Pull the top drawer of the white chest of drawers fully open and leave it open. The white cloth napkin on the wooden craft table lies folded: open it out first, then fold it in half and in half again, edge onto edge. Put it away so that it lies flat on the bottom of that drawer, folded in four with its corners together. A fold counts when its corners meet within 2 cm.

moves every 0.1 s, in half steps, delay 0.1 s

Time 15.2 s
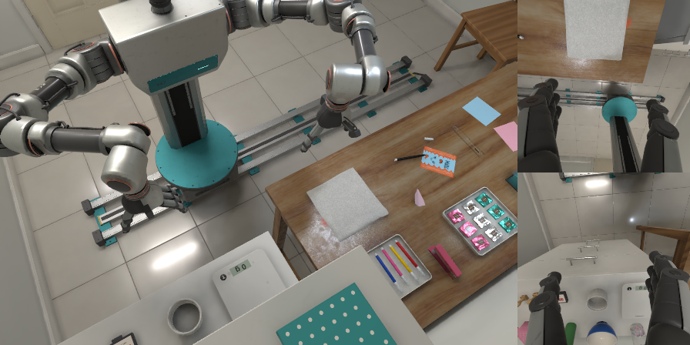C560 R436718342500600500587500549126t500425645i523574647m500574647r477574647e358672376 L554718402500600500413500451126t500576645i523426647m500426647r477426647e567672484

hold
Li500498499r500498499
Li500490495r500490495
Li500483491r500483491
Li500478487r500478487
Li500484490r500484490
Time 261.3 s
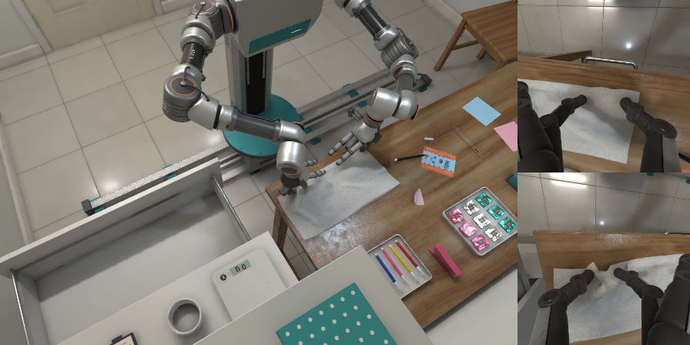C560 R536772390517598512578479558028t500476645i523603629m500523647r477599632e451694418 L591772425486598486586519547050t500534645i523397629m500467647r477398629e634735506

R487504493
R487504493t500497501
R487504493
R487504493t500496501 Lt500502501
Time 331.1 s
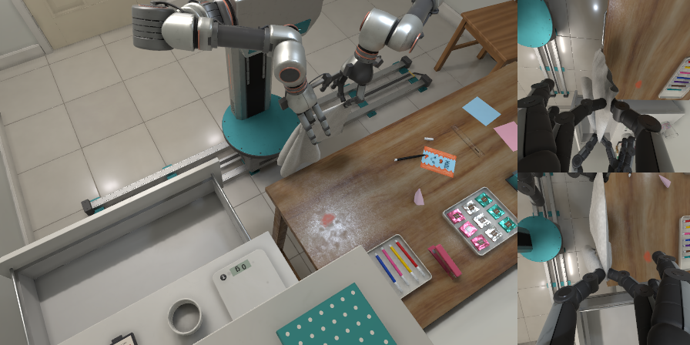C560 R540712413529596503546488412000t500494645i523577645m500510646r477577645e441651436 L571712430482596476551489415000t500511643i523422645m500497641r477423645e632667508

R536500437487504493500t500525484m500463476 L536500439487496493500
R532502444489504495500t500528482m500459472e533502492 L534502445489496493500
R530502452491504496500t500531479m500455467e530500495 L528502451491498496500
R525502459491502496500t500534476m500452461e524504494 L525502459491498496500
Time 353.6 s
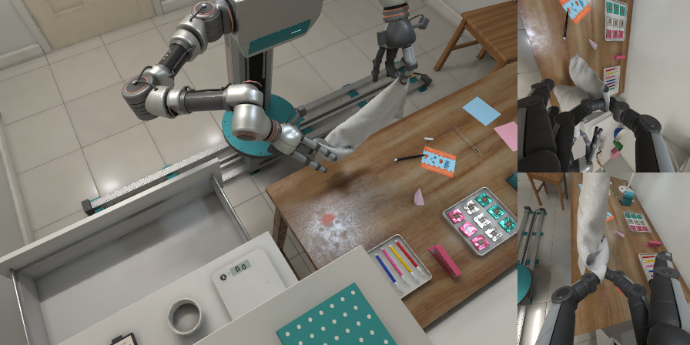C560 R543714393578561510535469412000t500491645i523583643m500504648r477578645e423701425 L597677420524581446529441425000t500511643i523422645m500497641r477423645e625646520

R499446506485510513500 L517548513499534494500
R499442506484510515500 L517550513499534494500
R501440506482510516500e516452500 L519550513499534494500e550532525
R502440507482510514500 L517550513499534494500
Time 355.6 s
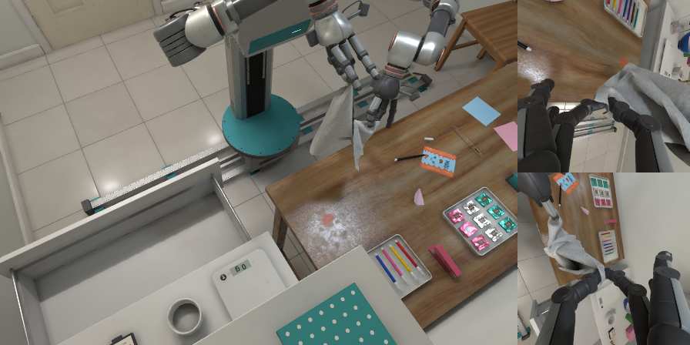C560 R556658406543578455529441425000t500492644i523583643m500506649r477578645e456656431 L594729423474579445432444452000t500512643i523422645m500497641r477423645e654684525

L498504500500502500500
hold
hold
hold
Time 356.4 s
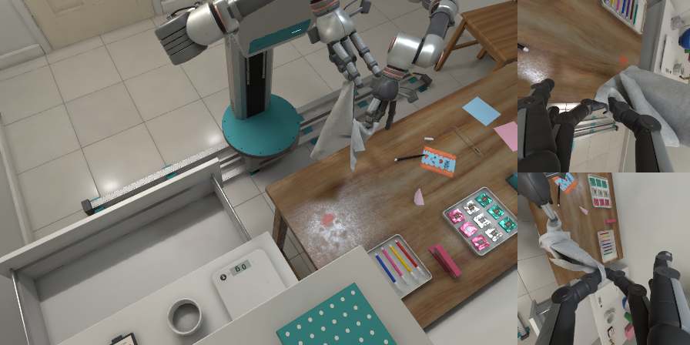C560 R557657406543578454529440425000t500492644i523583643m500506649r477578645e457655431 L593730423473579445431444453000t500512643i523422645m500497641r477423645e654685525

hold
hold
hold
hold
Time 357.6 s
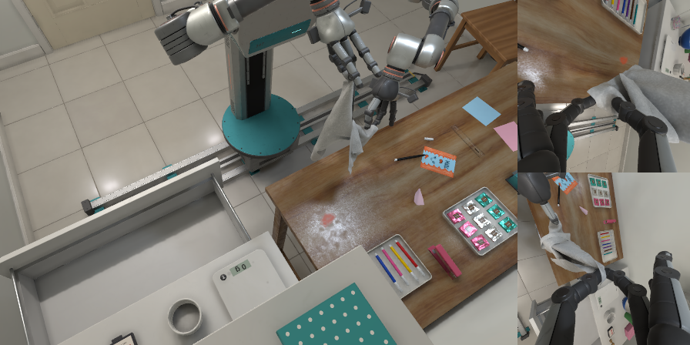C560 R557657406543578454529440425000t500492644i523583643m500506649r477578645e457655431 L593730423473579445431444453022t500521644i523402633m500481646r477404634e654685525

hold
Lm500502500
hold
Lm500501500
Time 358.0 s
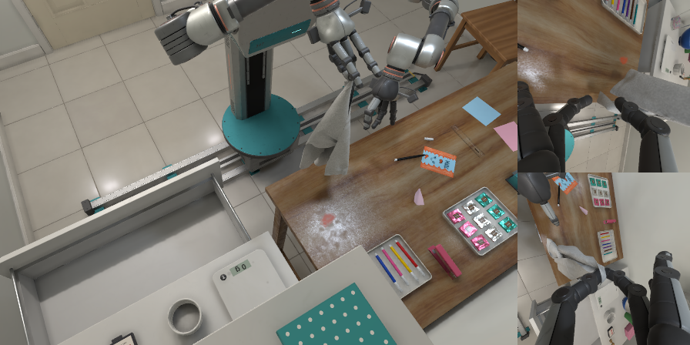C560 R557657406543578454529440425000t500492644i523583643m500506649r477578645e457655431 L593730423473579445431444453033t500526645i523398629m500475647r477398629e654685525

hold
hold
hold
L503500505499502498500
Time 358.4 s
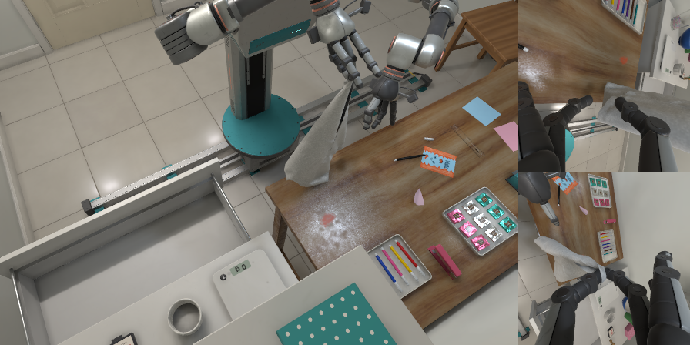C560 R557657406543578454529440425000t500492644i523583643m500506649r477578645e457655431 L593730423473579445431444453032t500526645i523398629m500476647r477398629e654685525

L509498513495508495500
L513496522489512493500
L518498527485516492500
L516500529482520489500
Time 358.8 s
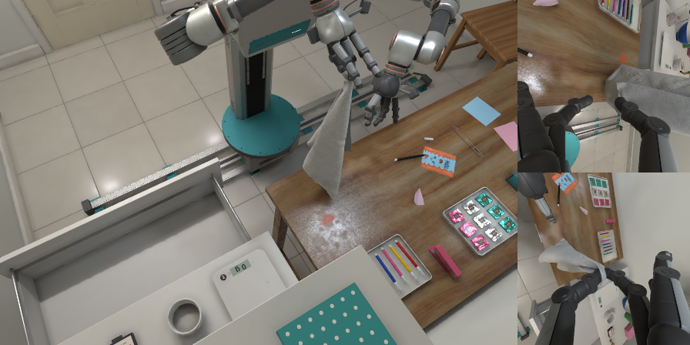C560 R557657406543578454529440425000t500492644i523583643m500506649r477578645e457655431 L595729426473577442426445461032t500526645i523398629m500476647r477398629e656686528

L512500528480522489500
L506504524480522489500
L499508522480522489500
L495508519478524488500
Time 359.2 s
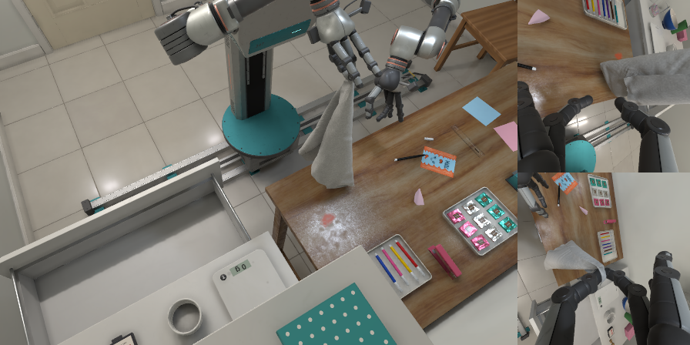C560 R557657406543578454529440425000t500492644i523583643m500506649r477578645e457655431 L597730432470571436417448482032t500526645i523398629m500476647r477398629e661690537

L496510517479524486500
L496510517481524487500
L494508517480522489500
L493510519478522488500
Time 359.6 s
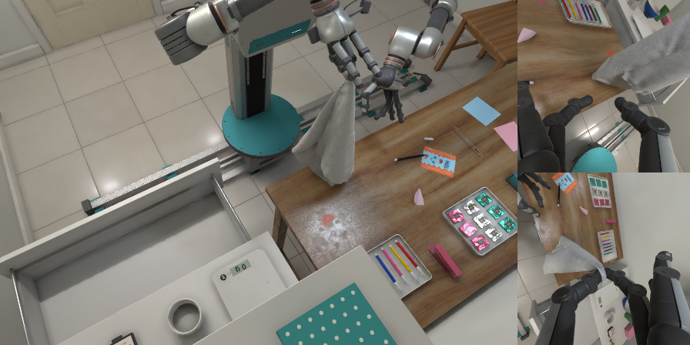C560 R557657406543578454529440425000t500492644i523583643m500506649r477578645e457655431 L596731436464564432411456505032t500526645i523398629m500476647r477398629e664695543

L495512519478524488500
L496510517480524489500
L494510517480524489500
L494510517478522488500
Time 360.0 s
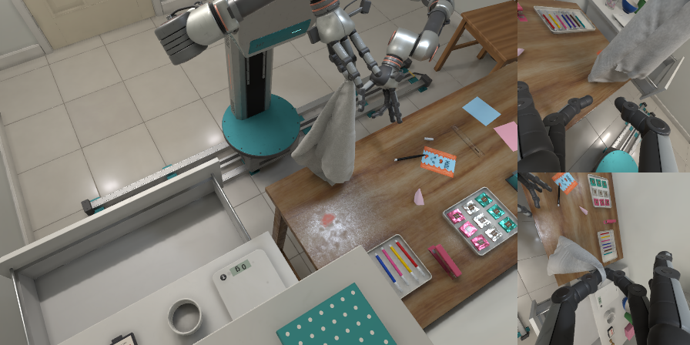C560 R557657406543578454529440425000t500492644i523583643m500506649r477578645e457655431 L594733440458556429410467528032t500526645i523398629m500476647r477398629e666701549

L494510517478522488500
L496510517480524489500
L496510517480524489500e504528524
L496508516480520489500
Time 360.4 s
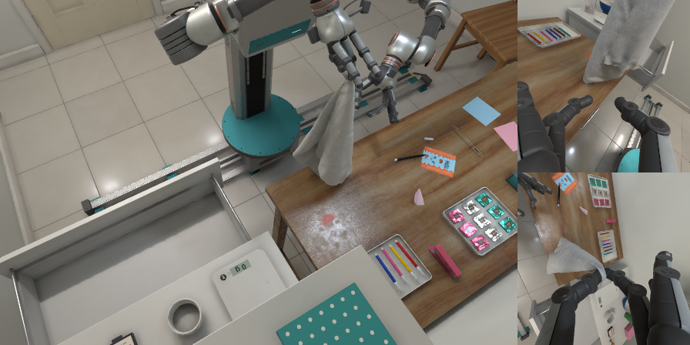C560 R557657406543578454529440425000t500492644i523583643m500506649r477578645e457655431 L593735444450549429414481547032t500526645i523398629m500476647r477398629e667707554

L495508513482518489500
L495508511485518492500
L498506510487514493500
L498506510489512493500
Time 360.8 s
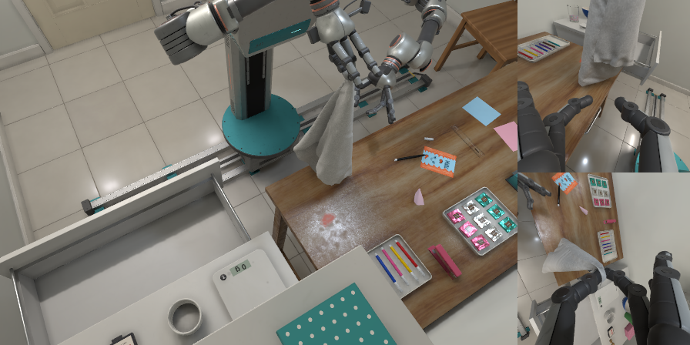C560 R557657406543578454529440425000t500492644i523583643m500506649r477578645e457654431 L592737446444544430420494560032t500526645i523398629m500476647r477398629e668713558

L496504507491510496500
L497502505494506499500
hold
hold
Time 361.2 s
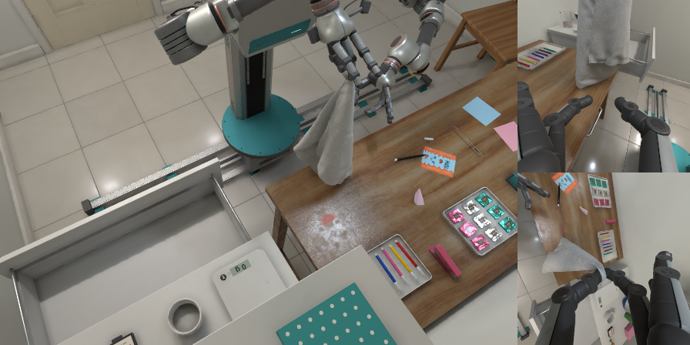C560 R557657406543578454529440425000t500492644i523583643m500506649r477578645e457654431 L591737448441542431424500565032t500526645i523398629m500476647r477398629e667717560

hold
hold
hold
hold
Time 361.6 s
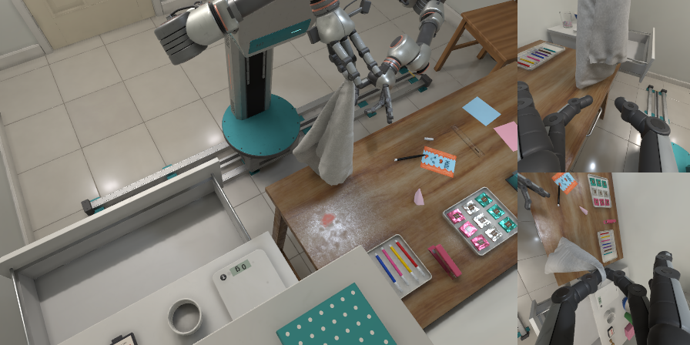C560 R557657406543578454529440425000t500492644i523583643m500506649r477578645e457654431 L591737448441542431424500565032t500526645i523398629m500476647r477398629e667717560

hold
hold
hold
hold
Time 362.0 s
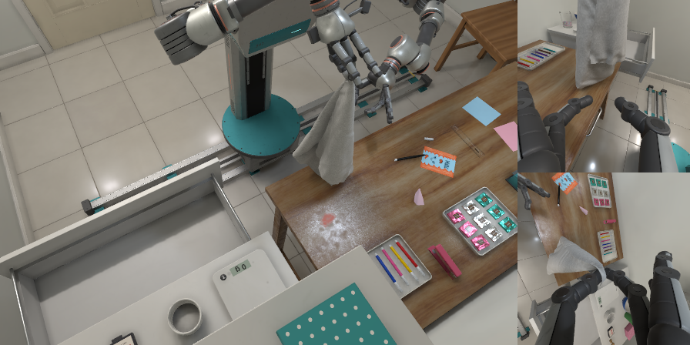C560 R557657406543578454529440425000t500492644i523583643m500506649r477578645e457654431 L591737448441542431424500565032t500526645i523398629m500476647r477398629e667717560

hold
hold
R500486498497494503500 L499498496500502500500
R503472495494488507500 L498496493498506501500
R503460495493484511500 L498496491497506503500
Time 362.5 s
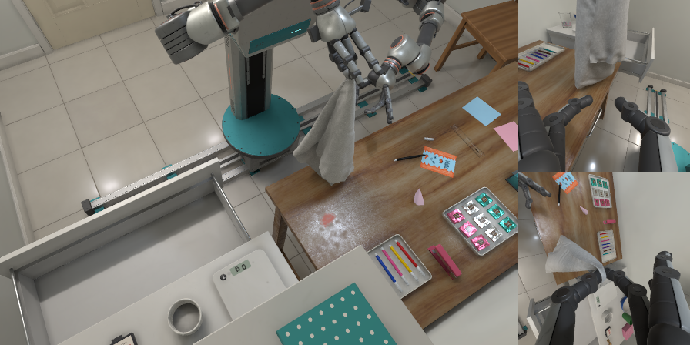C560 R557656406543578454531440426000t500492644i523583643m500506649r477578645e457654432 L591737448441542431424500565032t500526645i523398629m500476647r477398629e667717559

R503454495491480512500 L499494489497506503500
R504456493489476512500 L497494489497508503500
R504462493487476511500e515482514 L495492488497510505500
R503470495487476511500t500534476e511484513 L495492486497510505500
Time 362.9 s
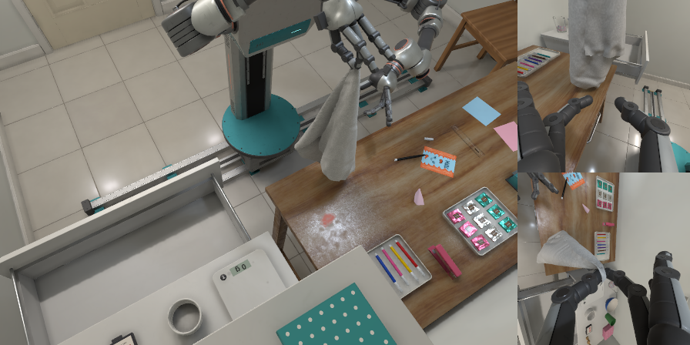C560 R558646404544578456548438438000t500492644i523583643m500506649r477578645e462650434 L590736445435539435429499570032t500526645i523398629m500476647r477398629e666721557

R503478497488474514500 L494490484497510505500
R501488496488474514500 L494492482495510505500
R501496496487476511500 L494490482495512505500
R501498496487476511500 L492490484496512507500
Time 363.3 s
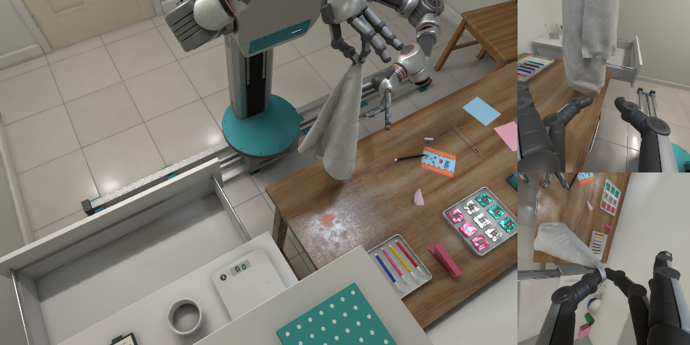C560 R558642403544578457565438455000t500492644i523583643m500506649r477578645e464648436 L589734442428534439435499576032t500526645i523398629m500476647r477398629e665726553

R500498498488476514500 L492490482496512507500
R502498499488476514500 L494492482495510505500
R502498499488474514500 L494492484495510505500
R500498498488474514500 L493490486496510507500
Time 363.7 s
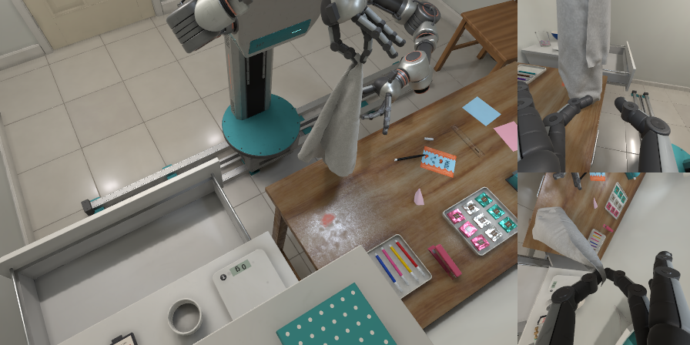C560 R558641403545579458577442474000t500493644i523583643m500506649r477578645e465648436 L587731438422529445442499581032t500526645i523398629m500476647r477398629e662731547

R500498498489476512500 L493490486497510505500
R500498498489476512500 L495490486495510505500
R500498498488476514500 L495492486497510505500
R501498496488476514500 L495494486497508503500
